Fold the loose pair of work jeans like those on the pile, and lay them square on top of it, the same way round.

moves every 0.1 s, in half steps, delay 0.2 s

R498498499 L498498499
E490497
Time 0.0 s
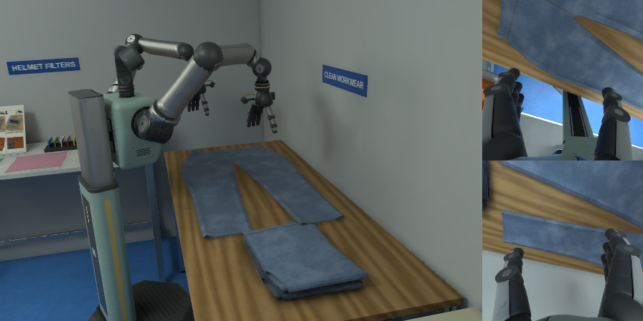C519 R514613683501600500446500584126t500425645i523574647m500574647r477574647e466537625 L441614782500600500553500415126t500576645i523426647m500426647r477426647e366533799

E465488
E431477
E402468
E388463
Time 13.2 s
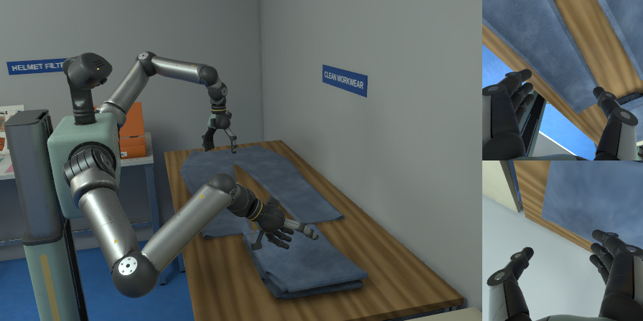C519 R530653521574564519444545569092t500444645i523553646m500553646r477553646e430637458 L470633678500600500588500452098t500560645i523444646m500444646r477444647e399547699

R542490454478480505500t500507500i500495500m500495500r500495500e526460501 L508520540500474498500t500496500r500503500
R532492460478480507500t500508500i500495500m500495500r500495500e528466507 L508518538500474498500t500496500i500505500m500505500r500505500
R520492469478482509500t500506500i500495500m500495500r500495500e528468509 L508518538500474500500t500496500
R511496479481484511500t500506500i500495500m500495500r500495500e533468514 L506520540502474500500t500496500i500504500m500504500r500505500
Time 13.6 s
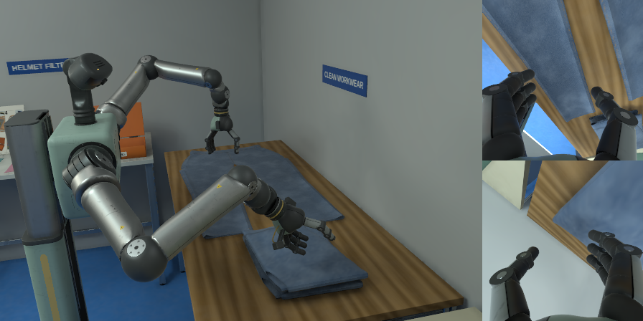C519 R541651511568571517431553550076t500453645i523547646m500547646r477547646e437625458 L473638687500600499596499473089t500556645i523449646m500449646r477449646e399552702

R505496490485484517500t500499500i500495500m500495500r500495500e539470522 L508518540502474500500t500496500i500503500m500503500
R502498496489486521500t500501500i500495500m500495500r500495500e545464528 L508518538500474500500t500496500i500505500m500505500r500505500
R500498498489486523500t500503500i500496500m500496500r500496500e543452526 L508520538500474500500t500496500r500503500
R500500498489486525500t500505500i500496500m500496500r500496500e539430522 L506520540500474498500t500495500i500505500m500505500r500504500
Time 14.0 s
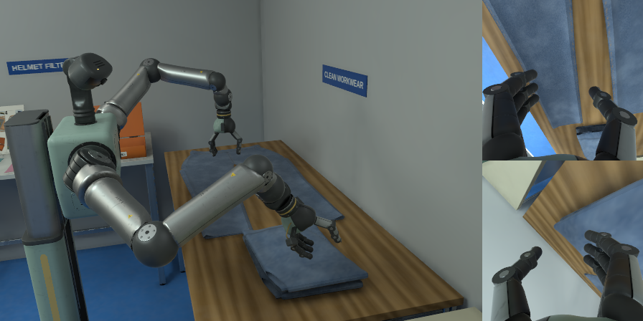C519 R543650508559579516422551536068t500456645i523542646m500542646r477542646e442620460 L474642695500600500600500490082t500553645i523453646m500453646r477453646e401554703

R498498498489486525500e535418522 L506518540500472498500t500495500r500503500
R496498496489486523500t500505500i500497500m500497500r500497500e533422526 L508518538500472500500i500505500m500505500r500505500e508510500
R496502496489486523500t500501500i500499500m500499500r500499500e534426534 L508520538500474500500t500496500e518516499
R496506494489486523500t500503500i500497500m500497500r500497500e534428542 L510518538500474500500t500496500i500505500m500505500r500505500
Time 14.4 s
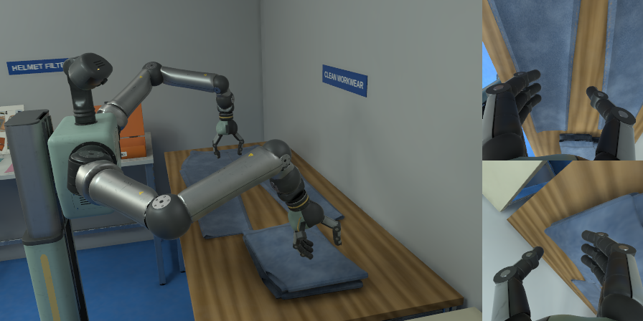C519 R543651508542590515410538523060t500460645i523538646m500538646r477538646e450606464 L476646703500600500599500511073t500548645i523458646m500458646r477457646e402558705

R494506494487486523500t500504500e537434550 L508518540500474500500t500496500
R492506496487486523500t500501500i500499500m500499500r500499500 L508518538502474500500t500495500i500504500m500504500r500505500
R488508497489486523500t500502500i500499500m500499500r500499500 L506520538502474500500t500495500i500503500m500503500
R486510497489486523500t500506499i500497500m500497500r500497500 L508520538500474500500t500495500i500505500m500505500r500505500
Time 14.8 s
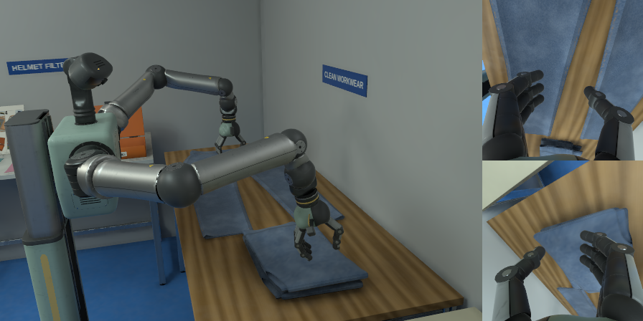C519 R542653506524596510403523510055t500463645i523536647m500536647r477536647e456591472 L479651712500600499595500530065t500544645i523462646m500462646r477462646e405562706

R486510497487486523500t500501500i500499500m500499500r500499500 L508518538500474498500t500495500
R486510497489488521500t500501500 L506516534500476498500t500495500i500504500m500504500r500504500
R486508497493490516500t500504500i500497500m500497500r500497500 L503512526500482500500t500495500r500502500
R488504497495494510500t500501500i500499500m500499500r500499500 L501506514502488500500t500495500
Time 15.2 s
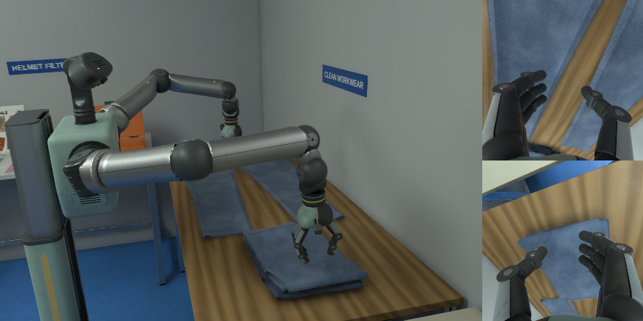C519 R539656506505600503400505497051t500465645i523534647m500534647r477534647e464579488 L481656721500600499586500550054t500539645i523467646m500467646r477467647e408567706

Rt500502500 Lt500497500i500502500m500502500r500502500
Rt500499500i500499500m500499500r500499500 L498498498t500499500i500501500m500501500r500501500
Lt500499500
Lt500499500
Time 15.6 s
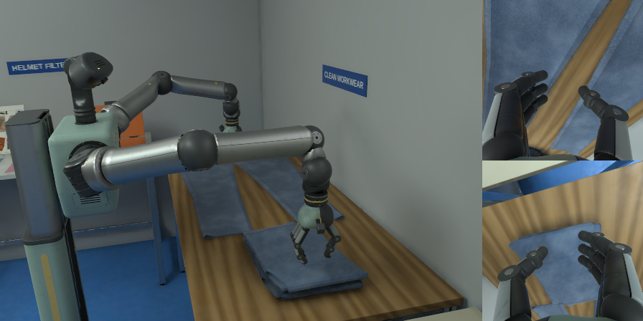C519 R538656505501600500400501494048t500467645i523533647m500533647r477533647e465577492 L481657723500600500584500555049t500535645i523469646m500469646r477469647e409568706

hold
Lt500499500
R496500498 L496496500
R496502498
L496498498
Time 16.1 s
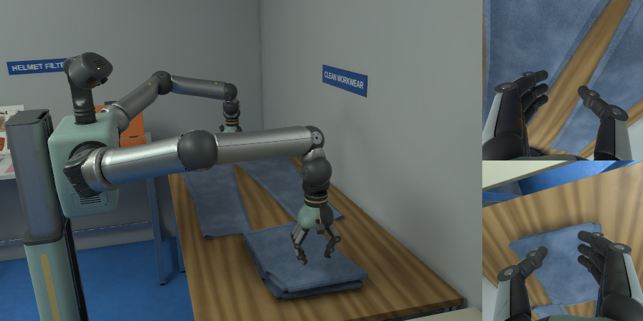C519 R538656505500600500400500494048t500466645i523532647m500532647r477532647e465578492 L481657723500600500584500555048t500534645i523469646m500469646r477469647e409568706

hold
R498498500
hold
B502504500
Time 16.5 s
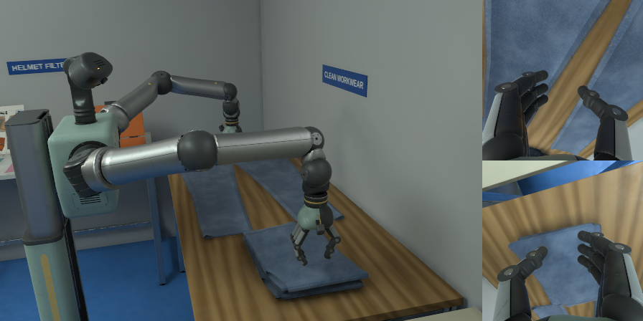C519 R538657505500600500400500494048t500466645i523532647m500532647r477532647e465578492 L481657723500600500584500555048t500534645i523469646m500469646r477469647e409568706

B505510500
B510517499
L498504506498500500500 B514524499
B517531500
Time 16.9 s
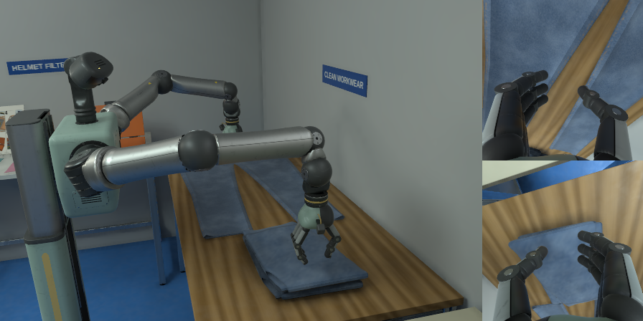C519 R538657507501600501400501495048t500466645i523532647m500532647r477532647e466578494 L482656725500600501584499555048t500534645i523469646m500469646r477469647e410568708

B520537500
L496498502 B523542499
B526547499
B529551499
